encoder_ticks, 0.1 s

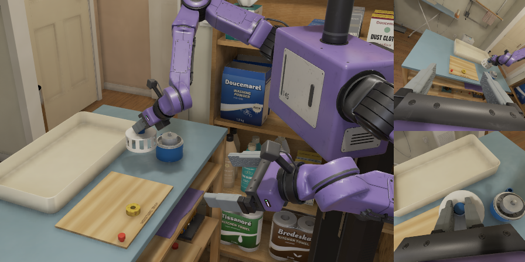R joints 120 40 35 122 -93 -100 -8, 490 -313 184, 43 -60 -67, -82 -58 0, 24. L joints 129 118 58 133 110 53 -43, 433 284 363, 60 -73 -32, -67 -68 29, 94. Torso joints 825. Base. Camera 679 895 805, -26 -85 -46, -96 29 2
3419,2502,2450,3439,989,906,1952,24,3513,3394,2705,3562,3300,2655,1563,94,825,0,0,2048

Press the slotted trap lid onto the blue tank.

3465,2542,2394,3485,1078,835,2076,0,3513,3394,2706,3563,3299,2655,1565,94,825,0,0,2048
